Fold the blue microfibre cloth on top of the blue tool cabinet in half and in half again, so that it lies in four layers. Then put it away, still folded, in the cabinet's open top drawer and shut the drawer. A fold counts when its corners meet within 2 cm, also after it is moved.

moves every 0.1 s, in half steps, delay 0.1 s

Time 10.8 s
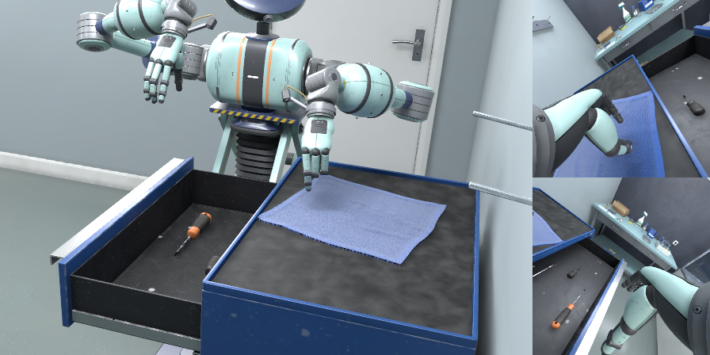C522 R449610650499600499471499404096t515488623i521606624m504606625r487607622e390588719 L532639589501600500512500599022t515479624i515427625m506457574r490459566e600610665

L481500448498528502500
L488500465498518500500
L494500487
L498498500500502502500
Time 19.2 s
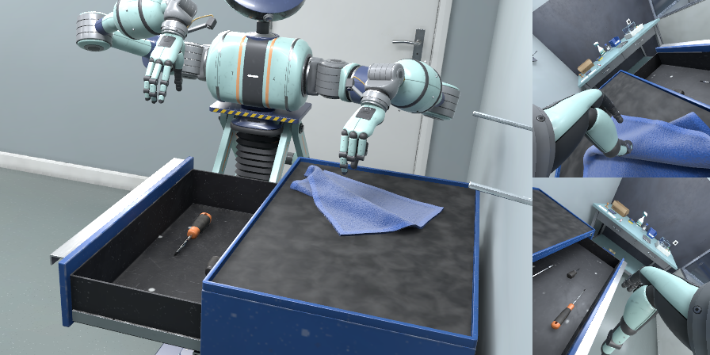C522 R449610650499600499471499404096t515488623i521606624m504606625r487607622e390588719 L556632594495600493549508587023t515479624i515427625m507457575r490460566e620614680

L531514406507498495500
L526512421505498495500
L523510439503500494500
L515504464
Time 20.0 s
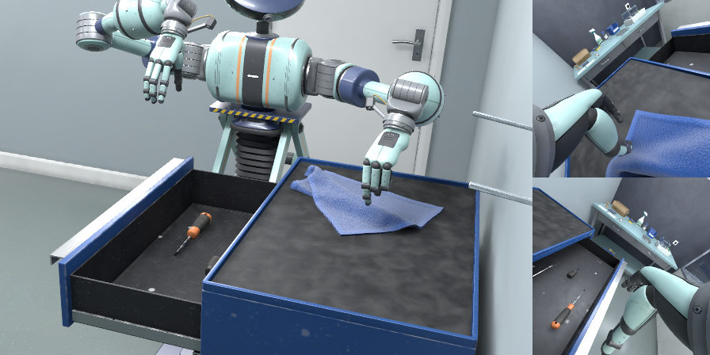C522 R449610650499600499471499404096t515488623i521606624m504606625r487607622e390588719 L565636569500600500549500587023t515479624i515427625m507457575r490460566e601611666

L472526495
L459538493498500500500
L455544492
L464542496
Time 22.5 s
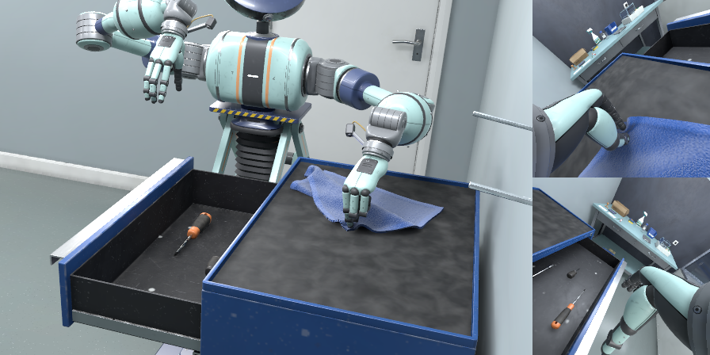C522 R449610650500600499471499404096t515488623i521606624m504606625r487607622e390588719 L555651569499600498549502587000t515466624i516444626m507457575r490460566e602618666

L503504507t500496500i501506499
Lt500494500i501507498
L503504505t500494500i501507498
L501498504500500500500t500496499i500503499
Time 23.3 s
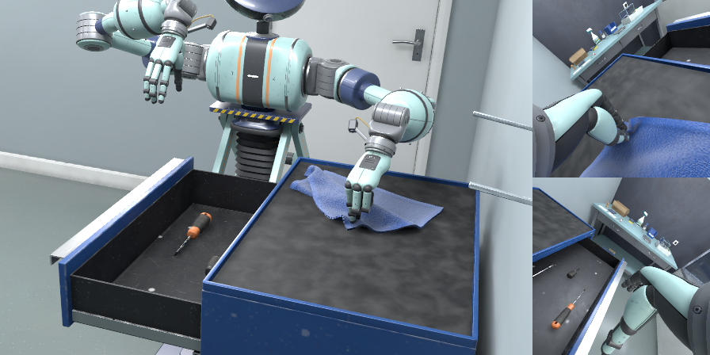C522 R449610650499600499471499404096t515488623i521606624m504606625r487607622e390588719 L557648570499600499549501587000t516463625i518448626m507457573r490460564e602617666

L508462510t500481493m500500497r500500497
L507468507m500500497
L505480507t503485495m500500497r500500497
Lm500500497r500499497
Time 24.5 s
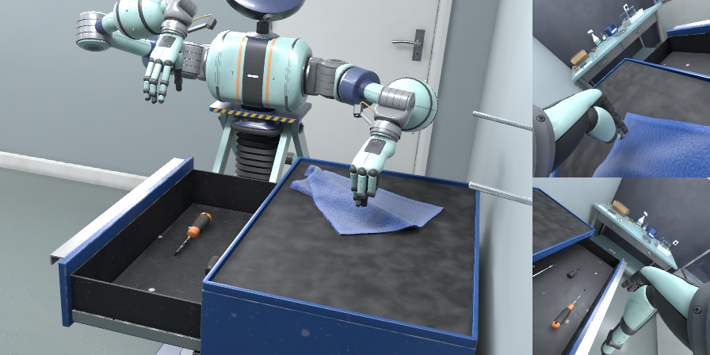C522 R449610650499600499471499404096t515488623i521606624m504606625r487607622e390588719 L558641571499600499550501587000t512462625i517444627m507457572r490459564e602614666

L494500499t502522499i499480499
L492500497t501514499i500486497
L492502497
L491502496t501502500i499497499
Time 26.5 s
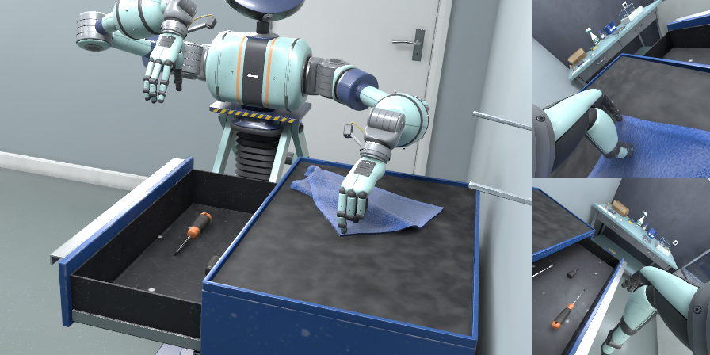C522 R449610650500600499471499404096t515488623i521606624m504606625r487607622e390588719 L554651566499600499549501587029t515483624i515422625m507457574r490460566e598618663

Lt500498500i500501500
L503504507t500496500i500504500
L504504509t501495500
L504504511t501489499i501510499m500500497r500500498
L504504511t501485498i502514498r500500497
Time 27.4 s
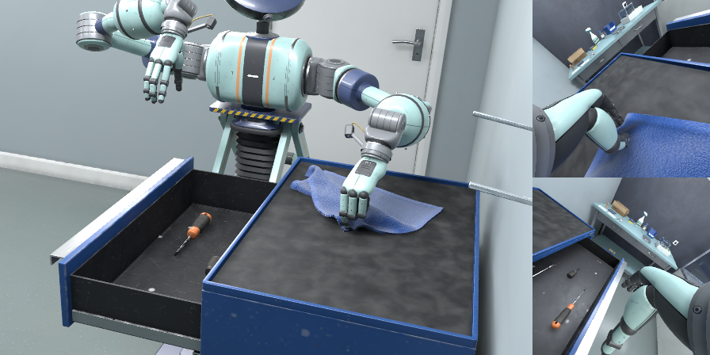C522 R449610650500600499471499404096t515488623i521606624m504606625r487607622e390588719 L555652568499600499549501587004t516466622i517439622m507457570r490459563e600619664

L504502511t500495499i500505499m500500497r500499497
L506504511t501495499i501505499m500500497
L506504511t501495499i501505499m500500497r500499497
L506504511t501495499i501506499m500500497
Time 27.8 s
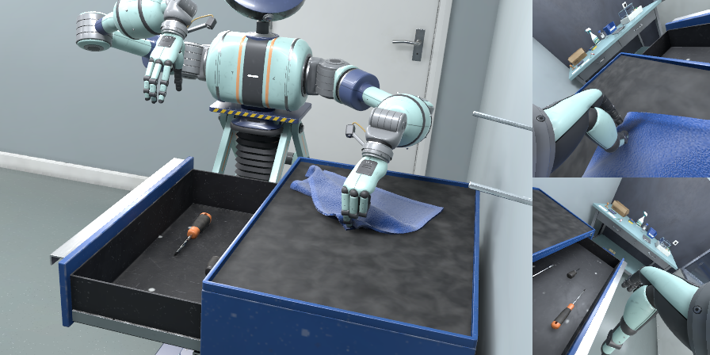C522 R449610650500600499471499404096t515488623i521606624m504606625r487607622e390588719 L555652569499600499550501587000t516462621i516442623m507457566r490459559e602619665

L506504511t500495499m500499498r500499498
Lt500494499
L503506509t501493498i501507498m500499499r500499499
L503506507
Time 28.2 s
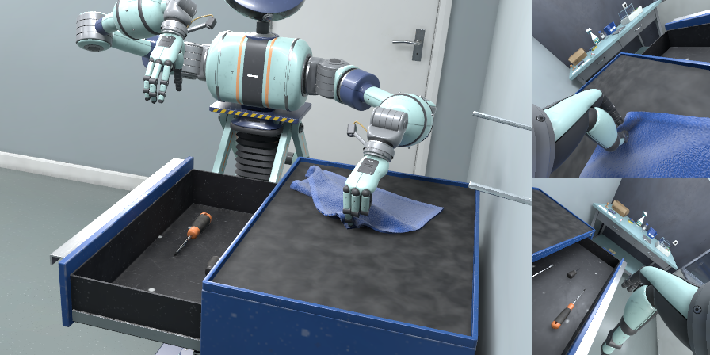C522 R449610650500600499471499404096t515488623i521606624m504606625r487607622e390588719 L556652571499600499549501587000t516462622i517443623m507456563r490457556e603620666

Li501508498
hold
Lt501493498
Lt500492498i501508497
L501498504500500500500
L507480507502500498500
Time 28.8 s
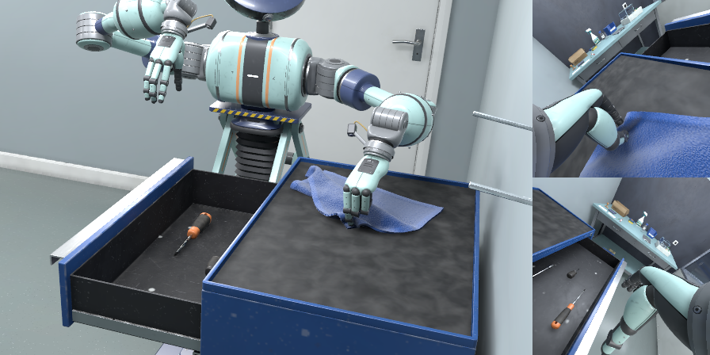C522 R449610650500600499471499404096t515488623i521606624m504606625r487607622e390588719 L556652571499600499549502587000t516462622i516443624m507455563r490457556e603620666

L514458511
L522438516500502500500t501492497i502509497
L528432523498504500500
L536436527495514503500
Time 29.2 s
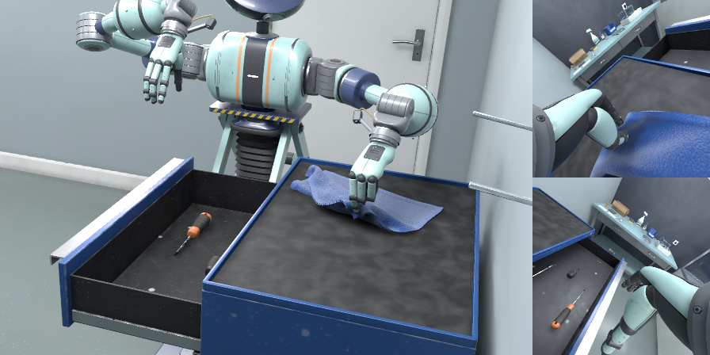C522 R449610650500600499471499404096t515488623i521606624m504606625r487607622e390588719 L559643573500600500550500586000t516461622i517443624m507455563r490457556e604617667

L541450530493526507500i501509497
L549464531488534510500
L555474534488536510500
L560488537488534512500
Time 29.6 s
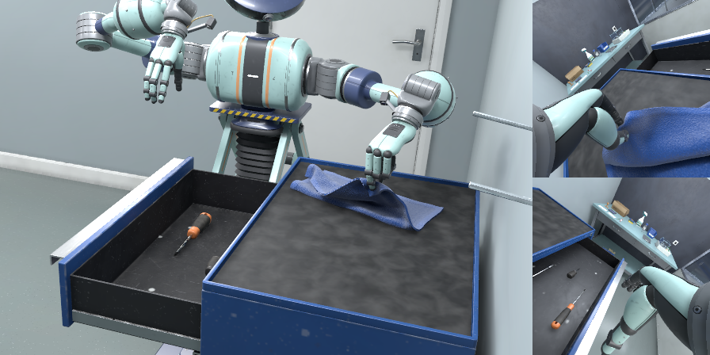C522 R449610650500600499471499404096t515488623i521606624m504606625r487607622e390588719 L569633578495600493566509575000t516461622i516443624m507455563r490457556e611615672

L560506539489532514500
L562524540489530516500
L562536538491528517500
L555538534491526515500e510518512
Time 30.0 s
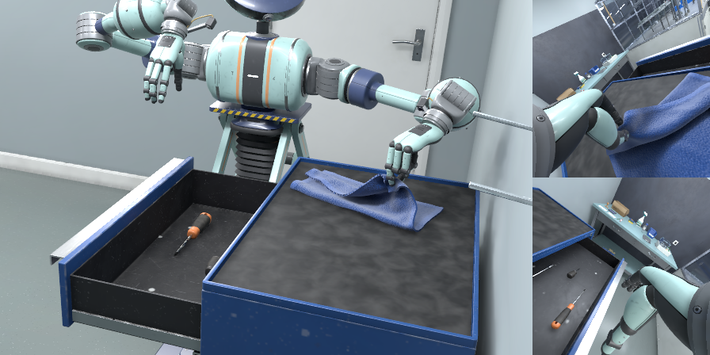C522 R449610650500600499471499404096t515488623i521606624m504606625r487607622e390588719 L581635586482598487580522556000t517461622i516443624m507455563r490457556e620619680

L545532530492522513500t500492498
L529520521
L510506510500504502500
Lt500492497
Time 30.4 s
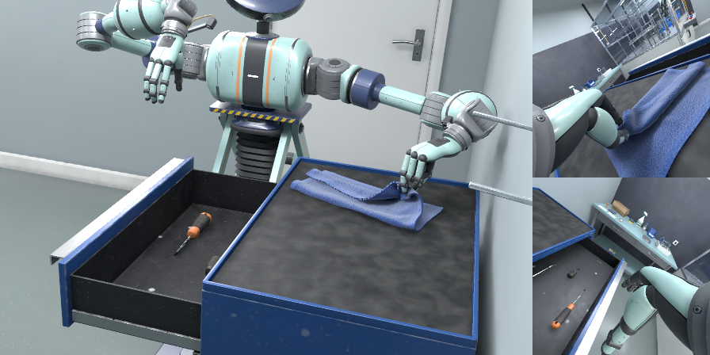C522 R449610650499600499471499404096t515488623i521606624m504606625r487607622e390588719 L589641591474595485584530545000t517461623i516442624m507455563r490457556e625622685

Li502511496
hold
hold
L510510512497500504500
L521524520497500506500
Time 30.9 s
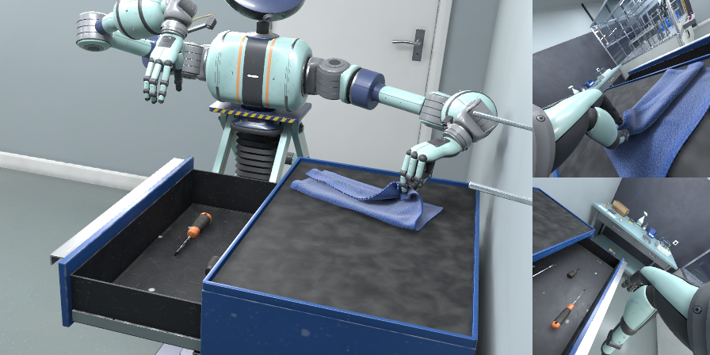C522 R449610650500600499471499404096t515488623i521606624m504606625r487607622e390588719 L588641590474596486584529545000t517461623i517442624m507455563r490457556e625622685

L528530523497500506500
L527526521497500506500
L516514513t499497499i500505498m500500502r500501502
L505504507t498507501i499496500m499501507r500502506
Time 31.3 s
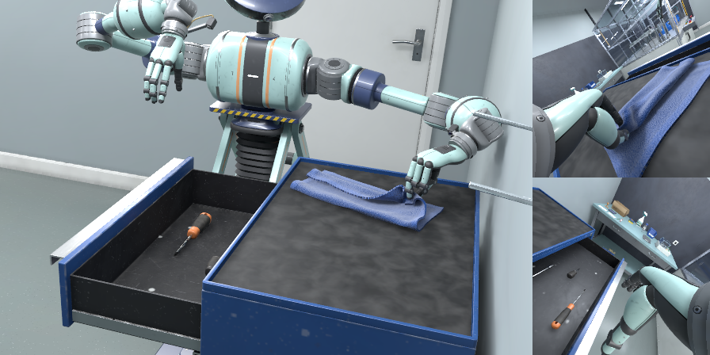C522 R449610650499600499471499404096t515488623i521606624m504606625r487607622e390588719 L593646594471594484583534544000t517461623i517442624m507455563r490457556e629624690

Lt498514502i499489501r500501507
Lt498515502i499488502m499501509r500501506
Li499492501r500501505
Lt500504500
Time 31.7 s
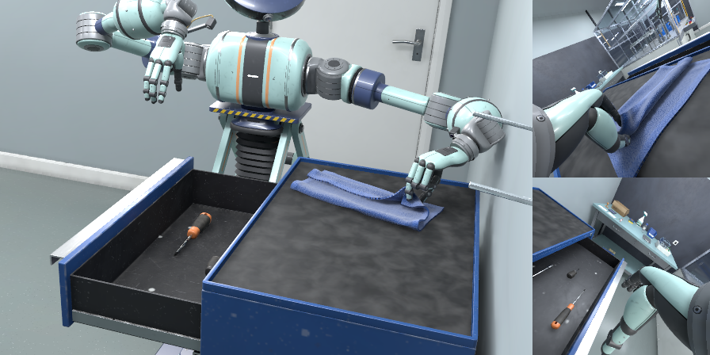C522 R449610650500600499471499404096t515488623i521606624m504606625r487607622e390588719 L593647594470594484583534544012t515472624i516433625m506457570r490459563e629624691

hold
hold
Li500501500
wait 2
L501496504
L499474504
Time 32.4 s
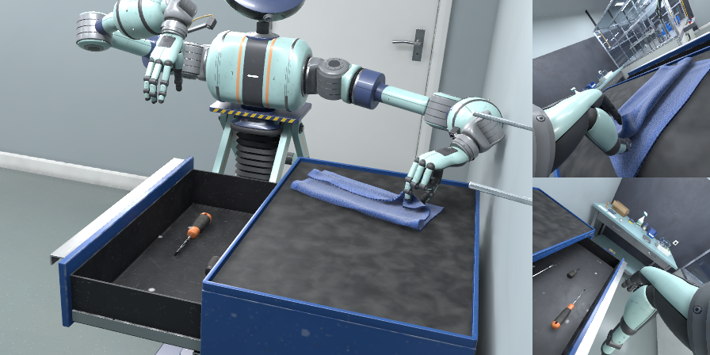C522 R449610650499600499471499404096t515488623i521606624m504606625r487607622e390588719 L594647594470594484583534544017t515476624i515431626m506457574r490460566e629624691

L499450506500498502500t500502500i500498500
L497440508500494500500t500503500i500497500
L492442511502490498500
L487458514505480495500
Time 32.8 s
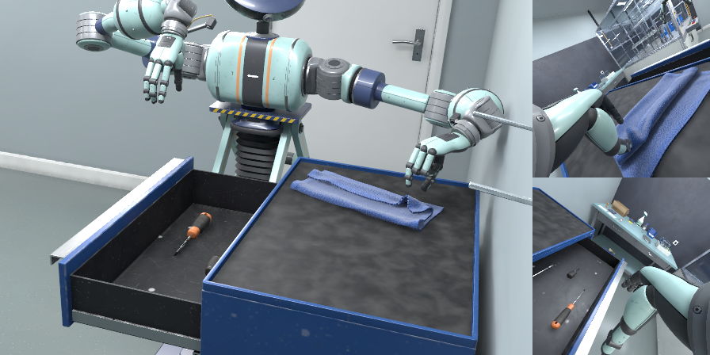C522 R449610650499600499471499404096t515488623i521606624m504606625r487607622e390588719 L593637595471594483582534546020t515478624i515429626m506457574r490460566e629622691

L485472516507470493500
L485480516508464491500
L483484517508462491500
L480484519508462491500
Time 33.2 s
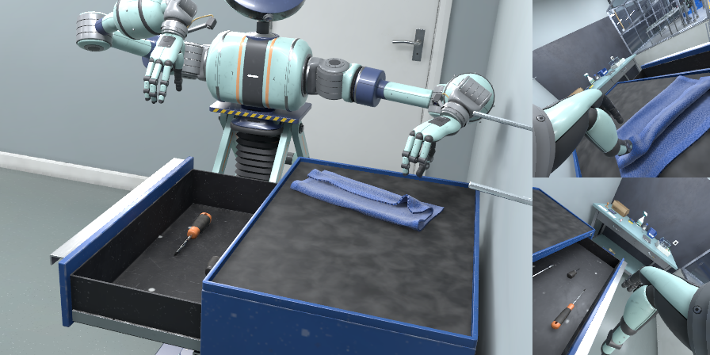C522 R449610650499600499471499404096t515488623i521606624m504606625r487607622e390588719 L589632598481597483569525568021t515479624i515428626m506457574r490460566e633618696

L482484519508462491500
L482488523510464492500
L483488525510464492500
L485490526509462494500
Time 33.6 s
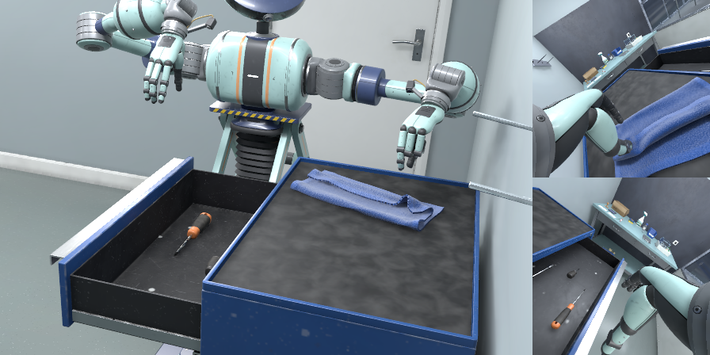C522 R449610650499600499471499404096t515488623i521606624m504606625r487607622e390588719 L586629601490598486552517583021t515479624i515428626m506457574r490460566e634617699

L489492527507462497500
L491498529506462499500
L492498531506462501500
L494500533506462501500
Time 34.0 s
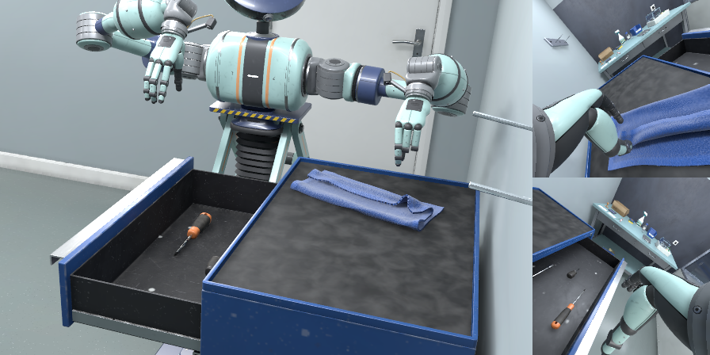C522 R449610650499600499471499404096t515488623i521606624m504606625r487607622e390588719 L584629607496599489527512596021t515479624i515428626m506457574r490460566e635616700

L496500536504462501500
L493502537504462501500
L493502537506462501500
L493502537506462499500
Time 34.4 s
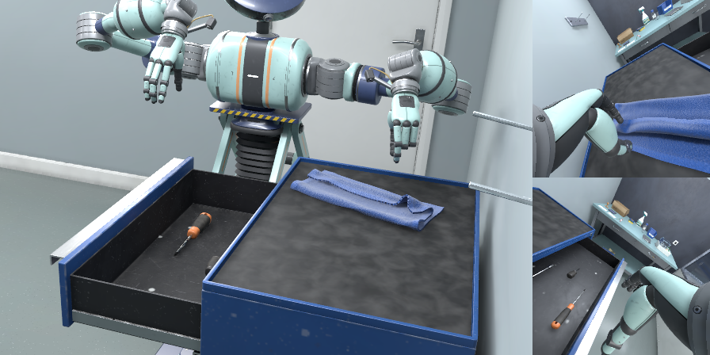C522 R449610650499600499471499404096t515488623i521606624m504606625r487607622e390588719 L582629615499600492496508600021t515479624i515428626m506457574r490460566e635616700

L496500536506462499500
L493500537506460501500
L493500537506462501500e476498463
L496502536506462499500
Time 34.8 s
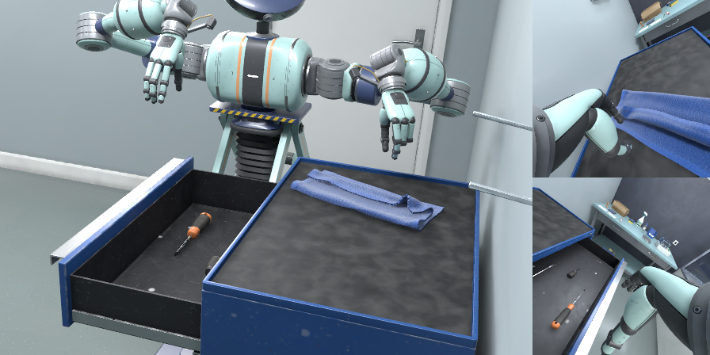C522 R449610650499600499471499404096t515488623i521606624m504606625r487607622e390588719 L581630621500600495471504596021t515479624i515428626m506457574r490460566e634616697

L496502536506464499500
L495502530504470501500
L496500524504478501500
L499500514502486500500
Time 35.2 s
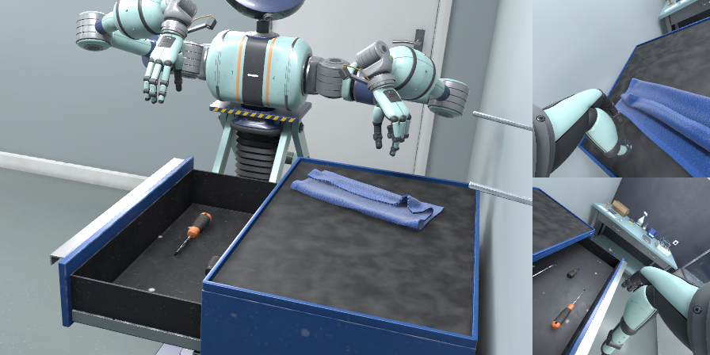C522 R449610650500600499471499404096t515488623i521606624m504606625r487607622e390588719 L580630628500600499449501586021t515479624i515428626m506457574r490460566e631615693

L501498506
hold
hold
L496504479505496495500t500496500i499504500
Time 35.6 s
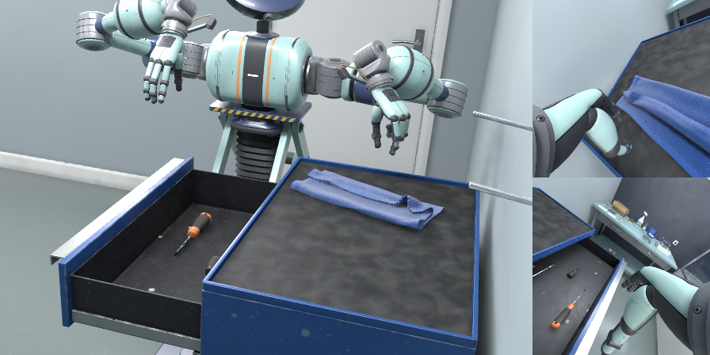C522 R449610650500600499471499404096t515488623i521606624m504606625r487607622e390588719 L580630629500600499445501584021t515479624i515428626m506457574r490460566e631615692

Re506508491 L490508452512490490500t500495500i499505500e447488434
L484512430515486484500t500495500i500506500e431464423
L484510418516482480500t500496500i500506500e419452420
L483512414516480478500t500496500i500505500e405456418
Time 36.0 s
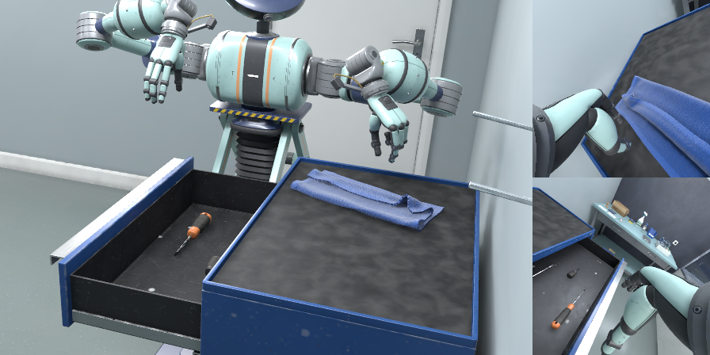C522 R449610650499600499471499404096t515488623i521606624m504606625r487607622e390588719 L578633617508599509439498579014t515474624i515433626m506457574r490460566e624612684

L484514410516480478500t500496500e389462417
L485516412516482480500t501496499i501506498r500500499e380468422
L486516418515482482500t500499500i500500499r501500500e377468435
L486514428513484484500i500499500e370472442
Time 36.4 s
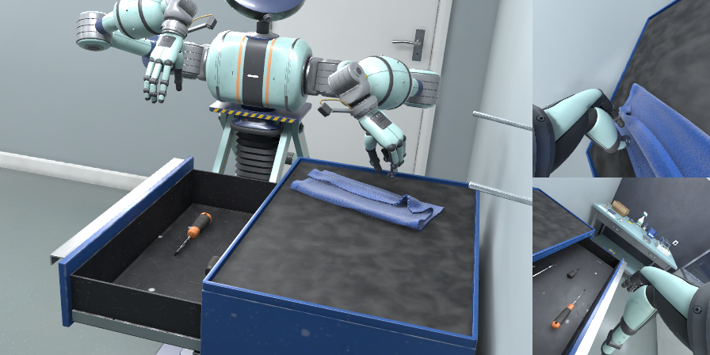C522 R449610650499600499471499404096t515488623i521606624m504606625r487607622e390588719 L575636596521594526427497568006t515469624i516439625m506457574r490460566e600601666

L489508439511486486500r500500501
L492506456508490489500
L496506479503496494500
hold
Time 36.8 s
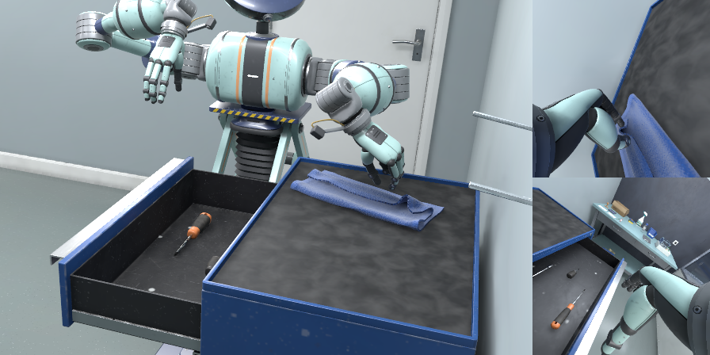C522 R448610650500600499471499404096t515488623i521606624m504606625r487607622e390588719 L573637586526590534421499562009t515470624i515436625m506457574r490460566e584598660

hold
hold
hold
hold
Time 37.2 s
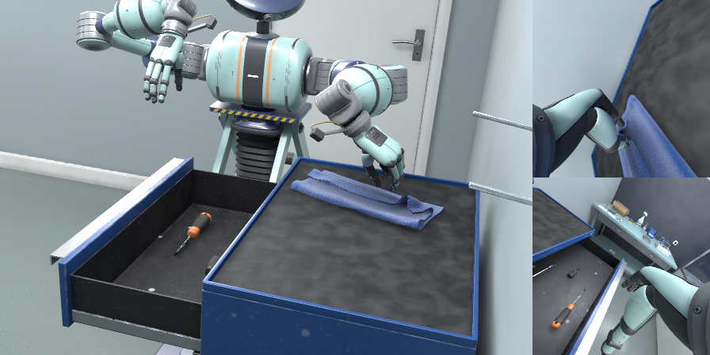C522 R449610650499600499471499404096t515488623i521606624m504606625r487607622e390588719 L573638586526590534422499562009t515470624i515436625m506457574r490460566e583599660

L499502506
L501502506
hold
hold
